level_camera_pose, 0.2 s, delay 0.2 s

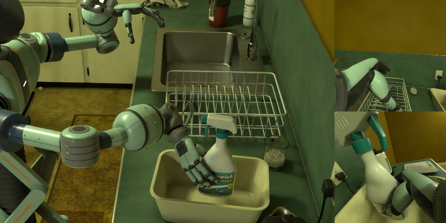R 145 964 1121, 74 67 -8, -11 0 -99, 50, tips 16 12 125, 21 77 126, 4 77 126, -13 75 121. L -61 727 1565, 52 68 -51, -85 38 -36, 96, tips 15 11 123, 21 -105 124, 4 -106 125, -13 -106 122. Camera 1097, 1 56 83, 100 -1 0
R536741530574567492489500401050t500500500i500500500m500500500r500500500 L485682641552568449415538464096t500500500i500500500m500500500r500500500

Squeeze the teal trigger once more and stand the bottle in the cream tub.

R536743530574567492489500401035t503536491i500482496m500488497r500495499 L484682641552568449415538464096t500501500m500499500
